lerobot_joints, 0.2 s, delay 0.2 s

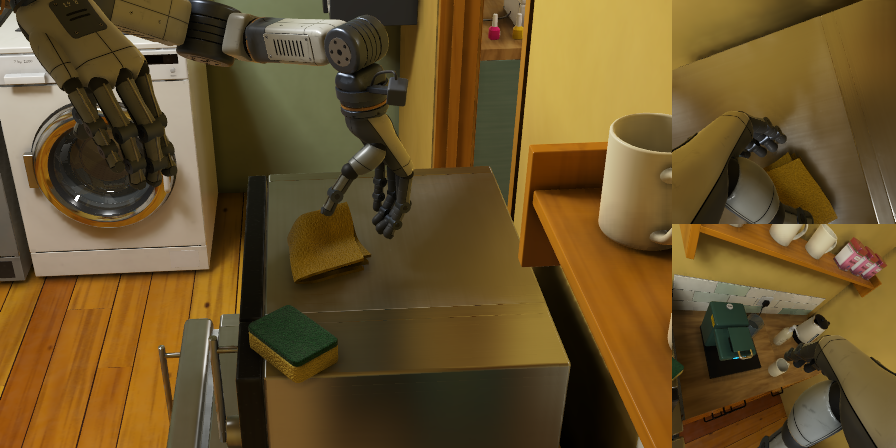R joints 110 13 -83 100 -106 96 -95, 436 43 327, 0 0 -100, 100 0 0, 96, tips 15 -12 123, 21 106 124, 4 106 125, -13 107 122, -28 104 102. L joints 19 59 -7 87 57 -94 68, 409 399 80, -13 -52 -84, -39 -76 53, 79, tips 15 0 125, 21 -95 125, 4 -92 126, -12 -93 122, -28 -94 107. Torso joints 926. Camera 1088 -380 700, -58 63 -52, 74 67 -2
{"right_j1.pos": 110.1, "right_j2.pos": 13.4, "right_j3.pos": -82.9, "right_j4.pos": 99.9, "right_j5.pos": -105.7, "right_j6.pos": 95.8, "right_j7.pos": -95.2, "right_grip.pos": 100, "right_thumb_x.pos": 14.9, "right_thumb_y.pos": -12.0, "right_thumb_z.pos": 123.1, "right_index_x.pos": 21.1, "right_index_y.pos": 105.6, "right_index_z.pos": 124.2, "right_middle_x.pos": 3.9, "right_middle_y.pos": 106.3, "right_middle_z.pos": 125.3, "right_ring_x.pos": -12.6, "right_ring_y.pos": 106.7, "right_ring_z.pos": 121.6, "right_little_x.pos": -28.2, "right_little_y.pos": 104.3, "right_little_z.pos": 102.2, "left_j1.pos": 18.6, "left_j2.pos": 58.6, "left_j3.pos": -6.5, "left_j4.pos": 87.2, "left_j5.pos": 56.6, "left_j6.pos": -94.3, "left_j7.pos": 67.6, "left_grip.pos": 82, "left_thumb_x.pos": 14.9, "left_thumb_y.pos": 0.1, "left_thumb_z.pos": 124.5, "left_index_x.pos": 21.0, "left_index_y.pos": -94.9, "left_index_z.pos": 125.5, "left_middle_x.pos": 4.1, "left_middle_y.pos": -92.1, "left_middle_z.pos": 125.8, "left_ring_x.pos": -12.3, "left_ring_y.pos": -92.7, "left_ring_z.pos": 122.1, "left_little_x.pos": -27.9, "left_little_y.pos": -94.1, "left_little_z.pos": 107.4, "t1.pos": 926.2}

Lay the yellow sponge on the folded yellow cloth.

{"right_j1.pos": 110.1, "right_j2.pos": 13.4, "right_j3.pos": -82.9, "right_j4.pos": 99.9, "right_j5.pos": -105.7, "right_j6.pos": 95.7, "right_j7.pos": -95.2, "right_grip.pos": 100, "right_thumb_x.pos": 14.9, "right_thumb_y.pos": -12.0, "right_thumb_z.pos": 123.1, "right_index_x.pos": 21.1, "right_index_y.pos": 105.6, "right_index_z.pos": 124.3, "right_middle_x.pos": 3.9, "right_middle_y.pos": 106.3, "right_middle_z.pos": 125.3, "right_ring_x.pos": -12.6, "right_ring_y.pos": 106.7, "right_ring_z.pos": 121.6, "right_little_x.pos": -28.2, "right_little_y.pos": 104.3, "right_little_z.pos": 102.2, "left_j1.pos": 26.3, "left_j2.pos": 49.7, "left_j3.pos": -19.4, "left_j4.pos": 99.2, "left_j5.pos": 39.3, "left_j6.pos": -103.8, "left_j7.pos": 88.8, "left_grip.pos": 89, "left_thumb_x.pos": 15.0, "left_thumb_y.pos": 3.6, "left_thumb_z.pos": 124.2, "left_index_x.pos": 21.0, "left_index_y.pos": -97.3, "left_index_z.pos": 124.9, "left_middle_x.pos": 4.1, "left_middle_y.pos": -96.9, "left_middle_z.pos": 125.0, "left_ring_x.pos": -12.2, "left_ring_y.pos": -97.9, "left_ring_z.pos": 121.7, "left_little_x.pos": -27.8, "left_little_y.pos": -97.6, "left_little_z.pos": 106.0, "t1.pos": 926.2}
